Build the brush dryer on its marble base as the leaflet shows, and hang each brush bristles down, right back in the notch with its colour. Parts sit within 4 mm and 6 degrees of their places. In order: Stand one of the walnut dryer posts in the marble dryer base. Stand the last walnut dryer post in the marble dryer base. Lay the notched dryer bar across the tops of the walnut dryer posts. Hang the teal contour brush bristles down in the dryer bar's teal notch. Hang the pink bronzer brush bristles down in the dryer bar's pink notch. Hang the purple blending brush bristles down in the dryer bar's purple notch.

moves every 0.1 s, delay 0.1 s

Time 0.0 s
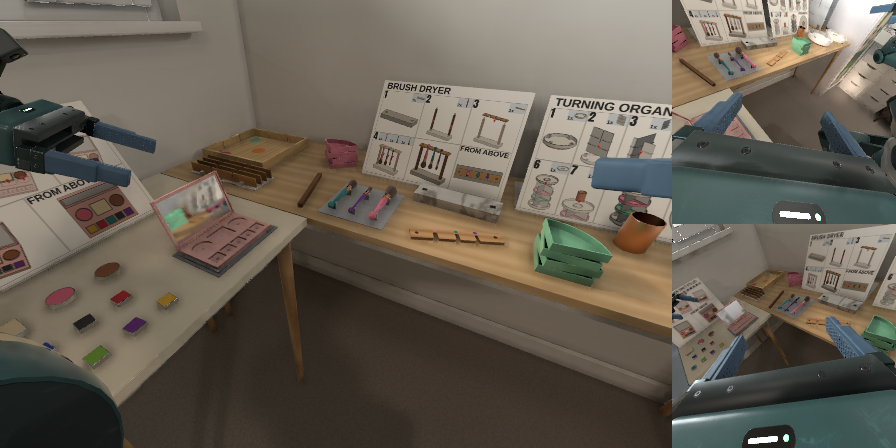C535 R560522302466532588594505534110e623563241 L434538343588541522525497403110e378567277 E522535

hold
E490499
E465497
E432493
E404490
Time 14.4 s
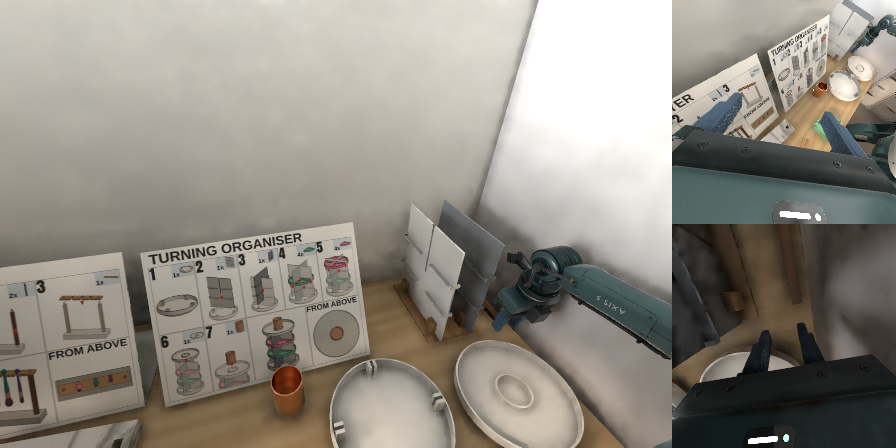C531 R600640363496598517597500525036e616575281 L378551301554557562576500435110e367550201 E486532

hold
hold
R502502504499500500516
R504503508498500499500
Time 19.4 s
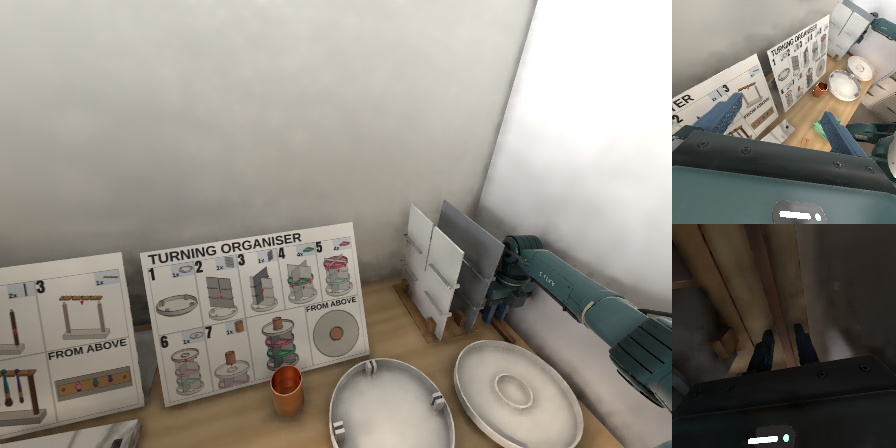C531 R599648375499600500597501525029e594579302 L377551301553557562576500435110e367550201 E486532

R500504503
hold
hold
R500500499500500500471
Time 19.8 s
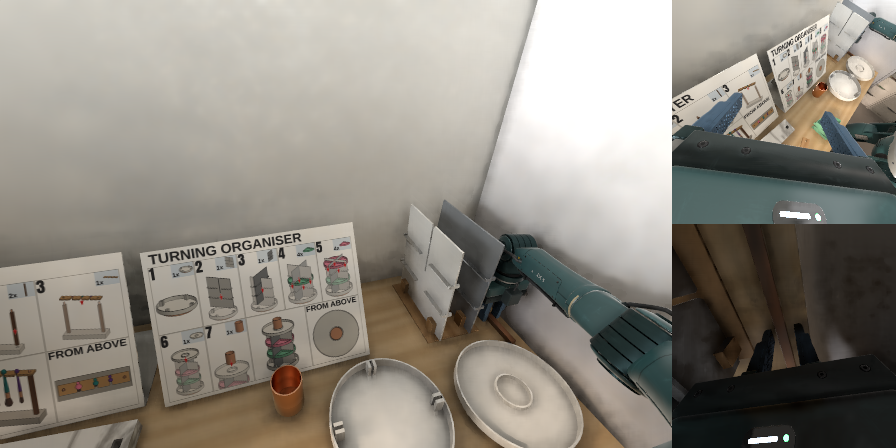C531 R599649376500600500597500525029e593579303 L377551301553557562576500435110e367550201 E486532

hold
hold
hold
hold
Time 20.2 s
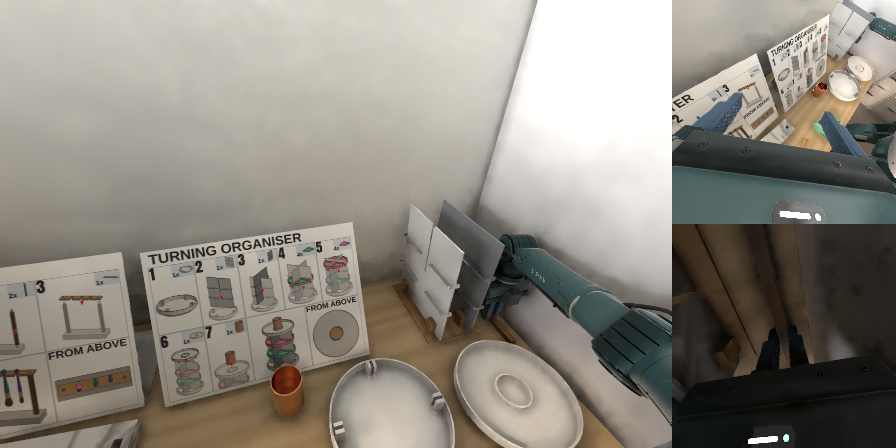C531 R599649376500600500597500525013e593579303 L377551301553557562576500435110e367550201 E486532

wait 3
R500493500501500500500 L507507504499500501500
R500485499503500501500 L515514507
R501479497505500501500 L521519509499500501500
R501476495506500502500 L524522510498500501500
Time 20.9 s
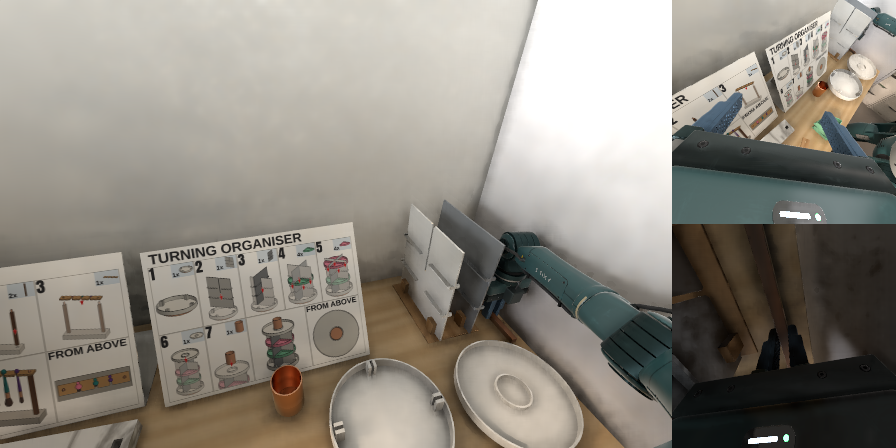C531 R599645376499600503597500525013e599578299 L382555304553559561576500435110e367550201 E486532

R502473492506500502500e524496479 L526523510498500502500
R503472488506500502500 L526523509
R504473483505501502500 L525523509500499501500
R504473480505501502500 L525523509499499501500
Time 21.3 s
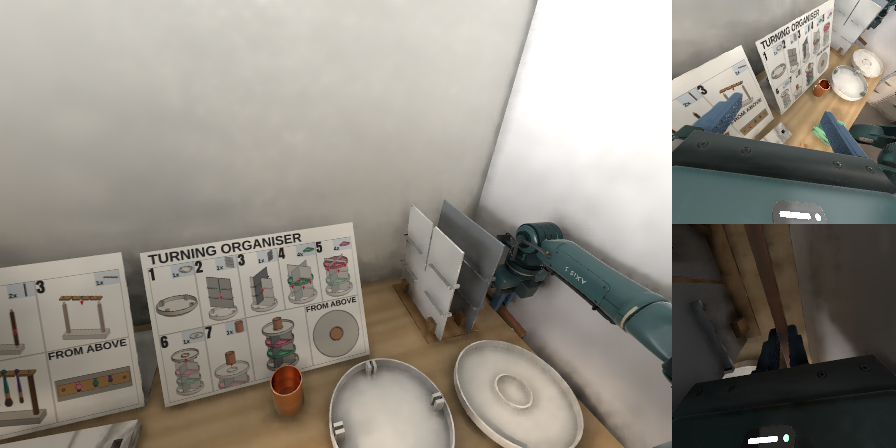C531 R600632372497599513597499525013e611575289 L393565308551561560576501435110e367549202 E486532

R500468481506500503500 L526523509
R496463485507499503500 L525522509500499501500
R491458491509500503500 L525523509501499500500
R488454496510500504500 L525523508502500499500
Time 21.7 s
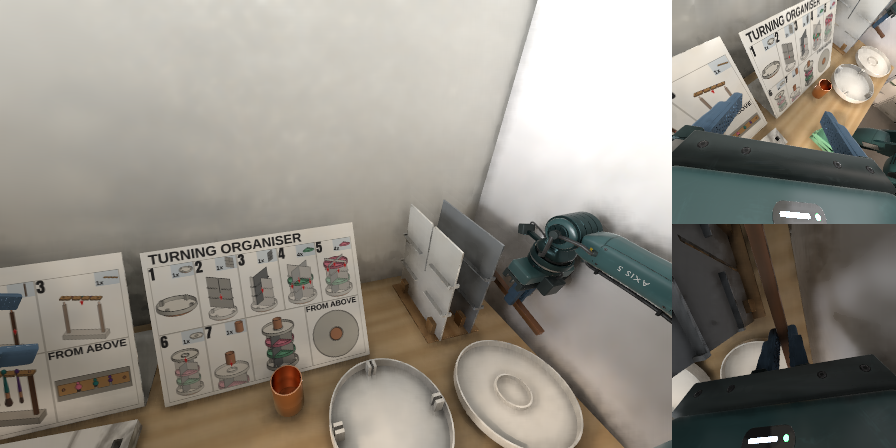C531 R599617365494597524597499525013e621564278 L404575313550562561577501436110e366542206 E486532

R489450498512500504500 L521520507502501498500
R492447499515500504500 L517517505502501497500
R494447500516500505500e511428477 L512512503502501497500
R496448501516500505500 L507508502
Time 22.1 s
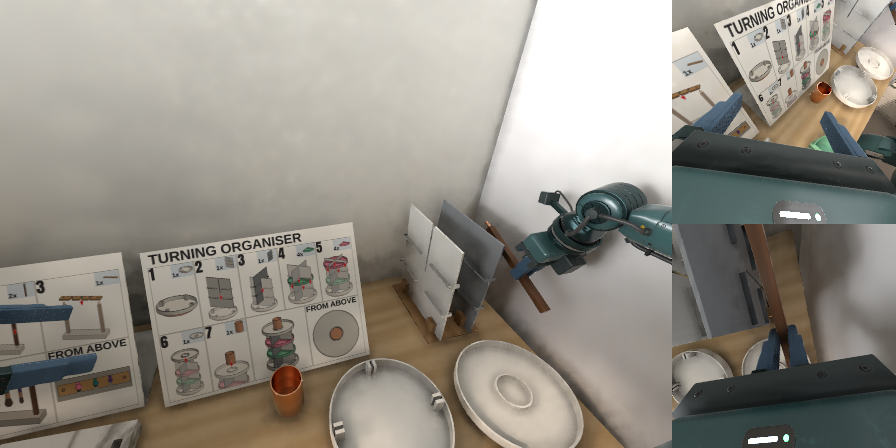C531 R594594364489589544597499525013e627540269 L413584315552559561576501435110e365537211 E486532

R497447500517501505500 L503504502501500499500
R493447498517500506500
R481455495516500505500 L500500500
R470467491515500504500
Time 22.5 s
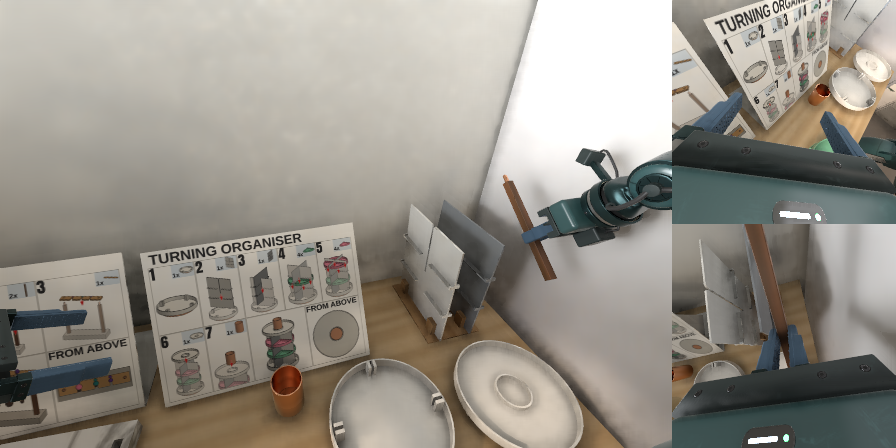C531 R591571364483574565597500525013e626520258 L415586316553557562576500435110e365536212 E486532

R471479492511500503500
R480488494507500502500
R490494497
hold
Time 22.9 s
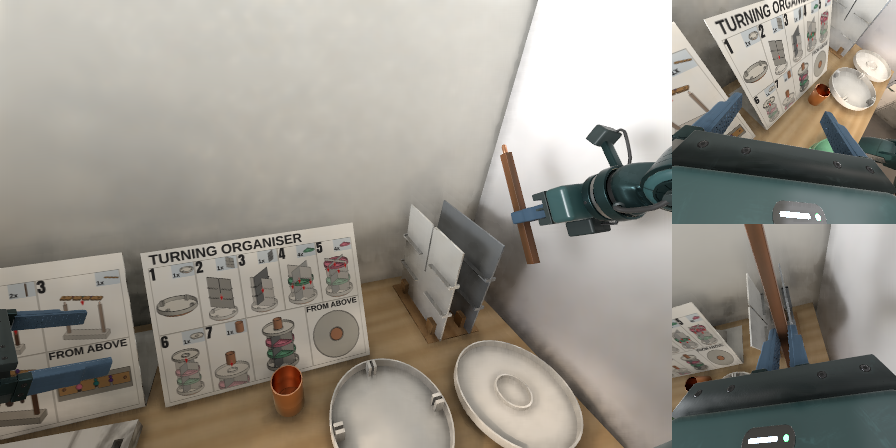C531 R580563361481563575597500525013e625516254 L415586316553558562576500435110e365536212 E486532

R500500500
hold
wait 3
B499503500
B497507500
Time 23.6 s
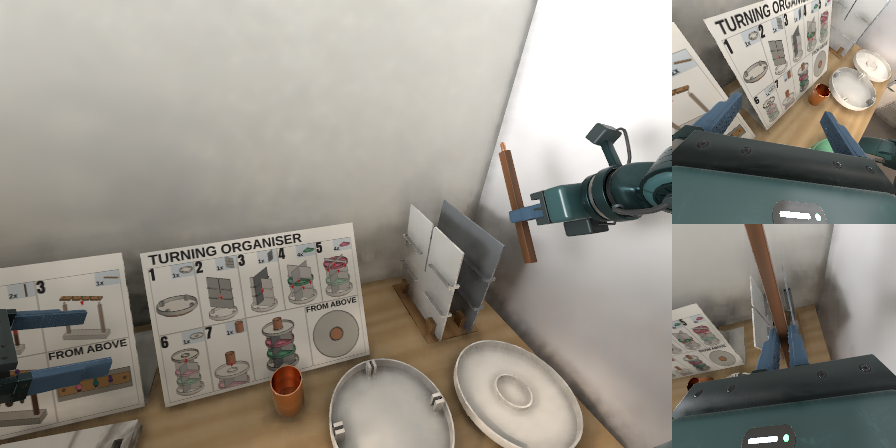C531 R580563360481563575597500525013e625516254 L415586316553558562576500435110e365536212 E486532

B495512500
R499499499501500500500 B494516500
B492519500
B491522501
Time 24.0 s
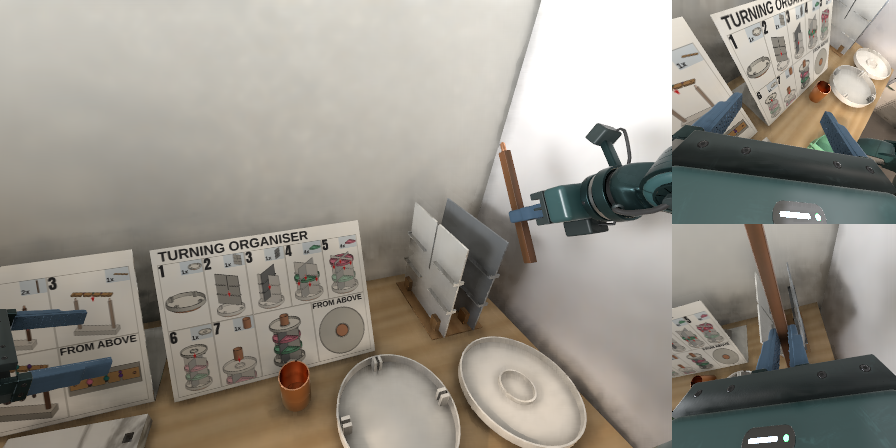C531 R580563360481563575597500525013e624516253 L415586316553558562576500435110e364536211 E486532

B489526501
B488529500
B487531500
B487533501
